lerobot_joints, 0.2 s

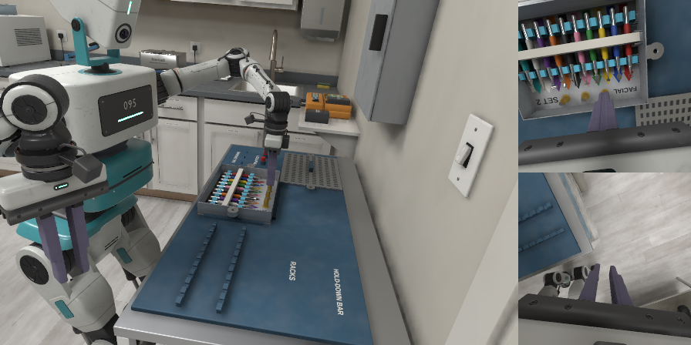R joints 137 85 -114 119 -75 108 56, 331 -400 160, 0 0 -100, -36 -93 0, 22. L joints 115 45 -121 99 106 -75 58, 474 243 54, 0 0 -100, -18 98 0, 0. Torso joints 309. Base. Camera 711 -708 533, -25 87 -42, 95 31 7
{"right_j1.pos": 137.0, "right_j2.pos": 84.9, "right_j3.pos": -114.2, "right_j4.pos": 118.8, "right_j5.pos": -75.3, "right_j6.pos": 107.8, "right_j7.pos": 56.1, "right_grip.pos": 17, "left_j1.pos": 115.1, "left_j2.pos": 44.8, "left_j3.pos": -120.8, "left_j4.pos": 99.5, "left_j5.pos": 106.0, "left_j6.pos": -75.2, "left_j7.pos": 58.0, "left_grip.pos": 0, "t1.pos": 309.5, "forward.pos": 0.0, "left.pos": 0.0, "turn_left.pos": 0.0}

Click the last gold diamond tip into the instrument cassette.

{"right_j1.pos": 136.9, "right_j2.pos": 84.9, "right_j3.pos": -114.2, "right_j4.pos": 118.8, "right_j5.pos": -75.4, "right_j6.pos": 107.7, "right_j7.pos": 56.1, "right_grip.pos": 17, "left_j1.pos": 115.4, "left_j2.pos": 45.1, "left_j3.pos": -120.8, "left_j4.pos": 99.9, "left_j5.pos": 105.9, "left_j6.pos": -75.2, "left_j7.pos": 58.2, "left_grip.pos": 17, "t1.pos": 309.6, "forward.pos": -0.1, "left.pos": 0.0, "turn_left.pos": 0.0}
